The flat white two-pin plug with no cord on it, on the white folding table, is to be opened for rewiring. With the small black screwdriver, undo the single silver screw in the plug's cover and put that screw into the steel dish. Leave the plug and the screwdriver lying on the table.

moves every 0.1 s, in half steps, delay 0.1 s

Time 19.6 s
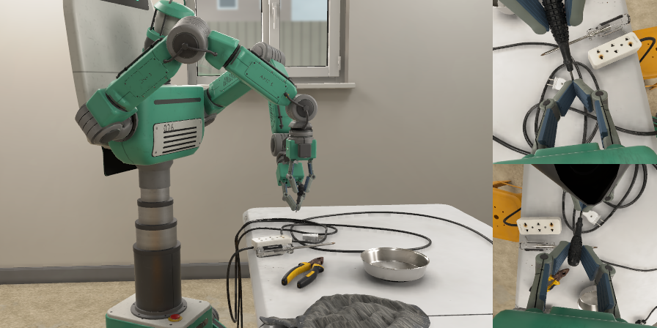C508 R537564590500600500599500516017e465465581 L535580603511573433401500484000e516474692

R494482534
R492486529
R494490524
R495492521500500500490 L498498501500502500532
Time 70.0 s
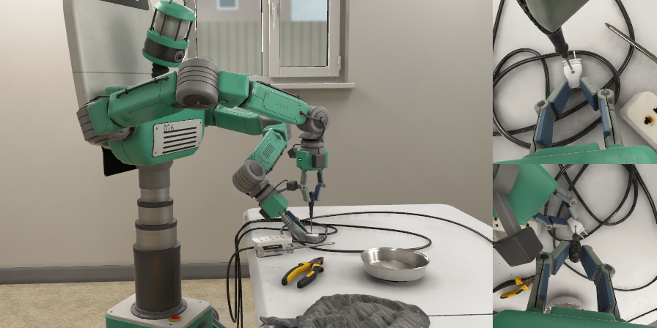C508 R546573596500600501596500529016e471493564 L539598599568572485479500402017e524529683

R495496504500612500500
R497496503500612500500e501486514
R498496505500614500500
R498498505500614500500
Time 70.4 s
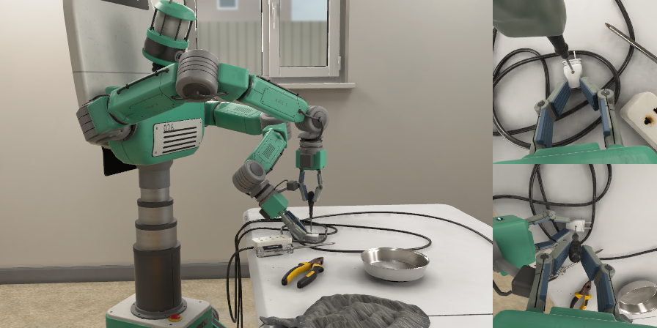C508 R545572597500600500586500448016e471488566 L539598599568572486479500402017e524529683

R498496505500612500500e504484520
R496496506500612500500
R498496505500612500500e505486524
R500496504498612501500
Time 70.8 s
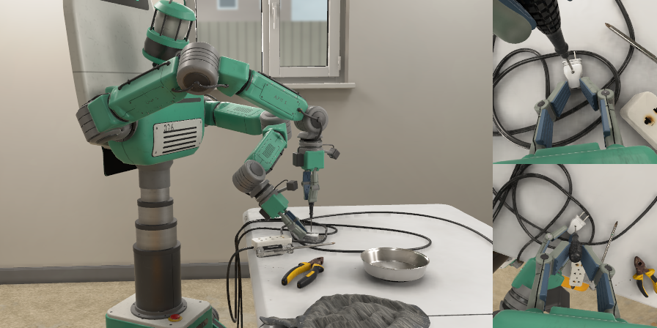C508 R545572597500600501519501402016e471483571 L539598599568572486479500402017e524529683

R500496504500614500500
R500496506500614500500e505486530
R500496504500612500500
R501496504500612500500
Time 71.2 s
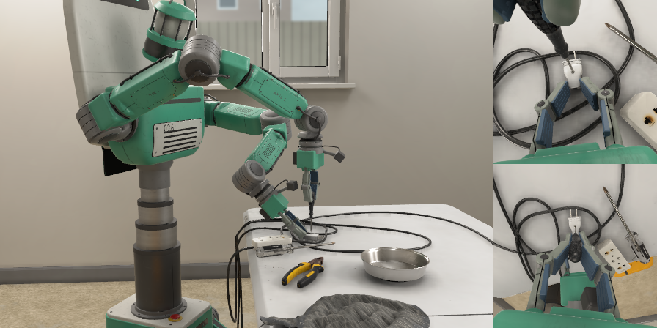C508 R545572598500600500440500420016e472479577 L539598599568572485479500402017e524529683

R501496504500612500500e507492536
R501496504498614501500
R503498501500612500500e509496535
R503496501499612498500
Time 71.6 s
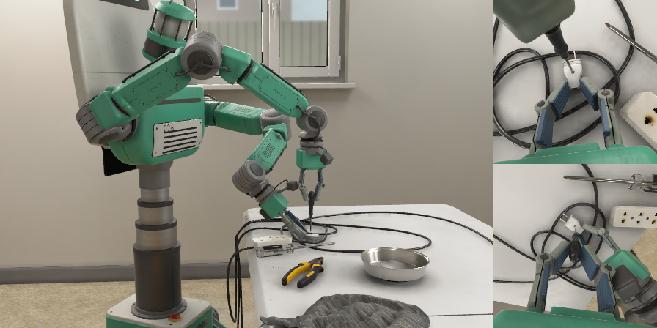C508 R545572598500600500400500491016e473475586 L539598599568572485479500402017e524529683

R502496499499612498500
R500496500500612500500e508502538
R500498500500604500500
R498504501498566501500
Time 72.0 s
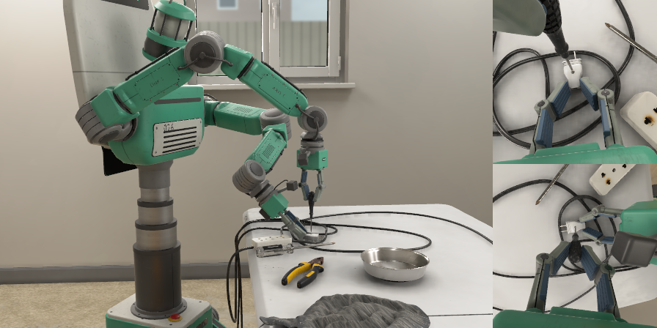C508 R546572598500600500426500568016e474473594 L539598599568572485479500402017e524529683

R499510503498518501500
R497508503500458500500
R497502503500412500500e503516458
R495502504500390500500
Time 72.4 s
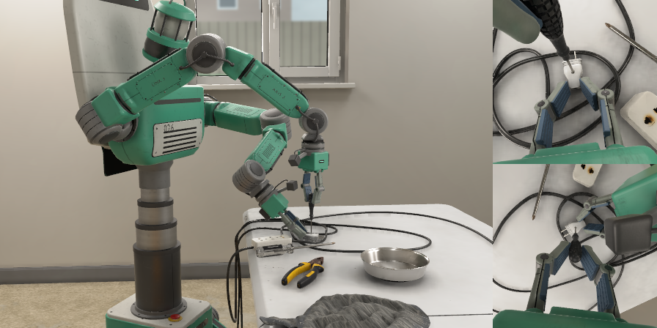C508 R546574598500600499438500579016e474473597 L539598599568572485479500402017e524529683

R494502502501384502500
R494502502501384502500
R494502502501384502500e501526452
R494502500501386502500
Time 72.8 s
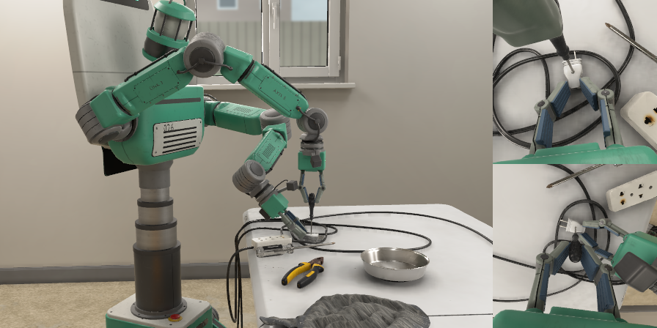C508 R546574598500600499400500510016e473475588 L539598599568572485479500402017e524529683

R494502500501384502500
R494502500500384500500e500530457
R494502500500384500500
R495502498501384502500
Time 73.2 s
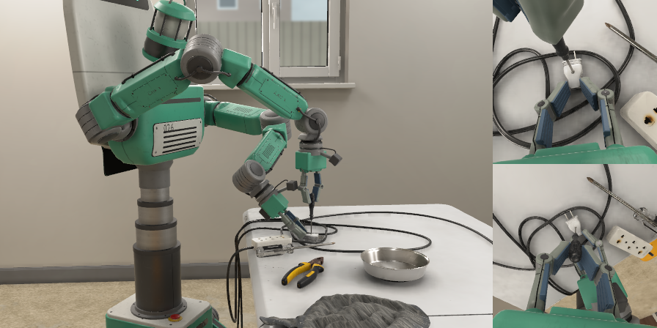C508 R545574598501600499426500433016e472478579 L539598599568572485479500402017e524529683

R497502497501384502500
R497502497501384502500e502536467
R497502497500384500500
R497502499498386501500e502536473
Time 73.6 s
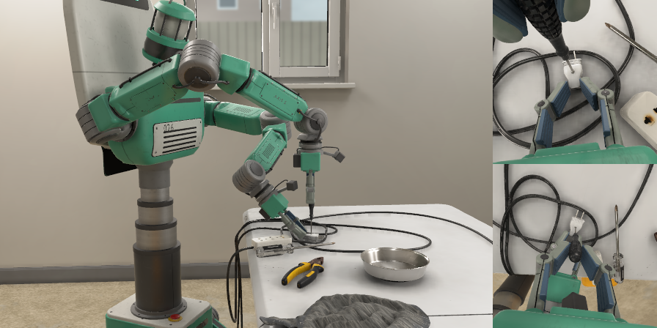C508 R545574598500600500500500400016e472483572 L539598599568572485479500402017e524529683

R497502499498386501500
R499502498498384501500
R499502498500384500500e504534481
R500502500500384500500
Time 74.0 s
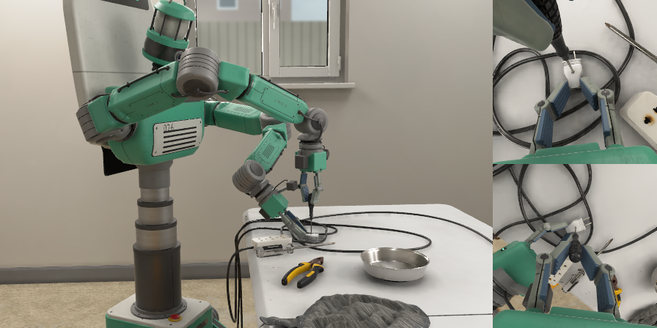C508 R545574597500600500574500433016e471488567 L539598599568572485479500402017e524529683

R502502499500384500500
R503502501500384500500e506534489
R501502502500384500500
R501502502500386500500e505530492
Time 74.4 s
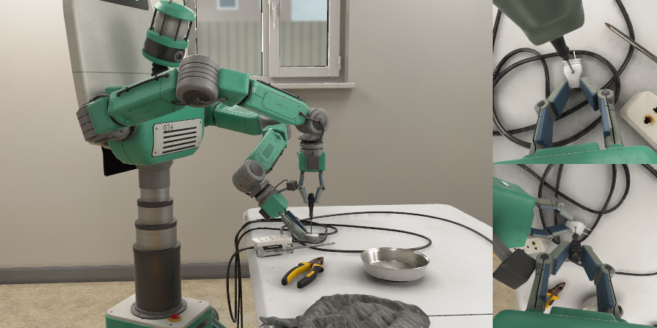C508 R546574597500600500599500510016e471493564 L539598599568572486479500402017e524529683

R501502502500386500500
R501502504500384500500e506532493
R501502504500384500500
R500502504500384500500
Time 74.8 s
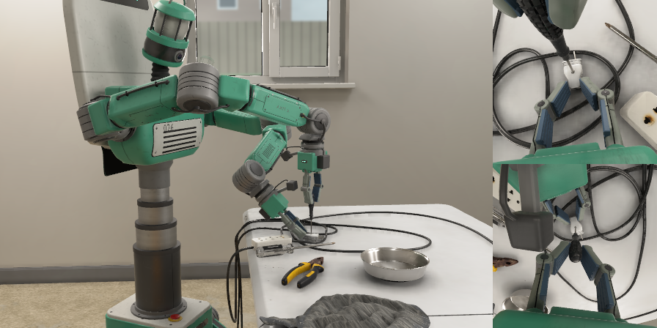C508 R546574597500600500560500580016e472497562 L539598599568572486479500402017e524529683

R500502504500392500500e502524495
R499502503500430500500
hold
hold
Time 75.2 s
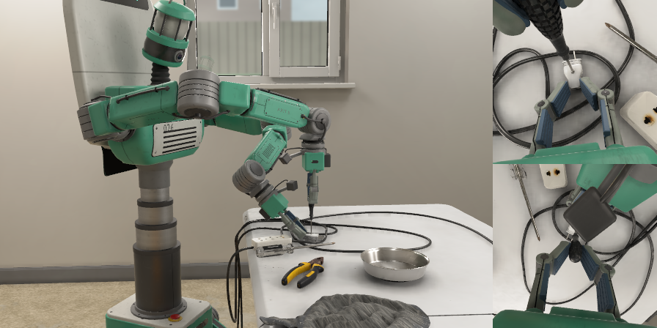C508 R546574597500600500494500600016e472500561 L539598599568572486479500402017e524529683

hold
R499494503
R499488503500506500500
R498486501500544500500
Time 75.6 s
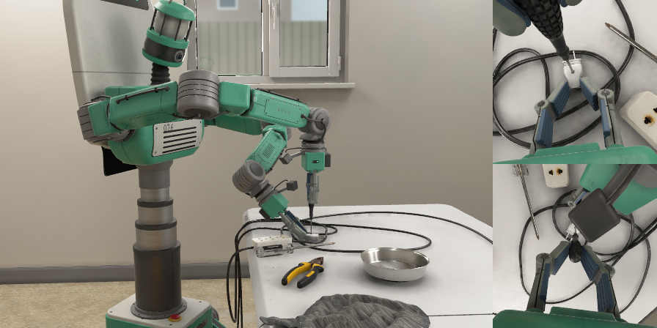C508 R546573597500600500493500600016e472500561 L539598599568572485479500402017e524529683

R497492499500586500500e502492506
R497496499500608500500e502494506
R497496499500612500500
R496496500498612501500
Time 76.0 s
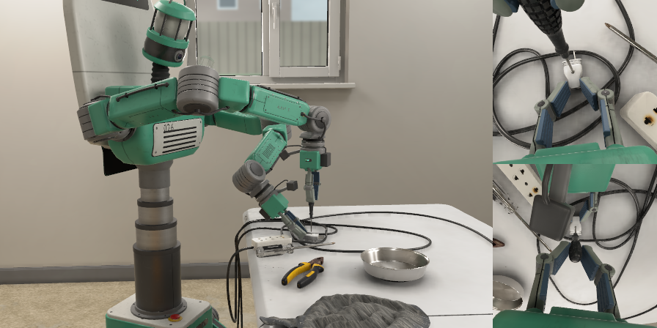C508 R546572597500600500553500585016e471498562 L539598599568572485479500402017e524529683

R496496501498614501500e502488510
R496496501500614500500
R494496502500612500500
R494496502500612500500e502486512
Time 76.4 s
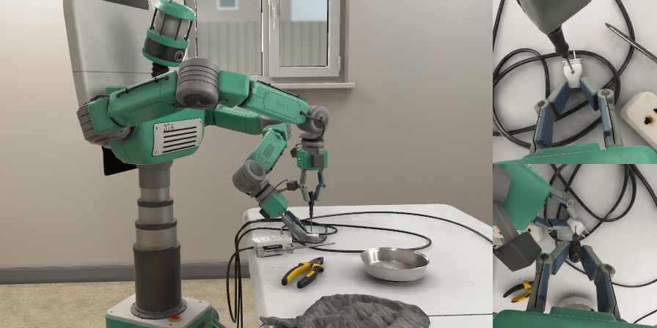C508 R546572596500600501598500518016e471493563 L539598599568572486479500402017e524529683

R495496504500612500500
R495498504500614500500e503488514
R498496505498614501500
R498496505498612501500
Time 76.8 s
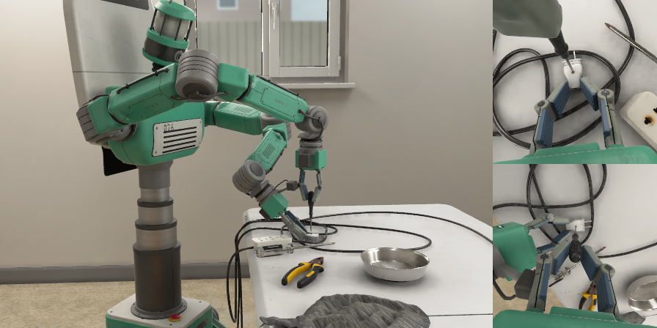C508 R545572597500600501579500439016e471489566 L539598599568572486479500402017e524529683

R498494505500612500500e504484520
R498496505500614500500
R497498503500614500500e505486524
R500496506500612500500
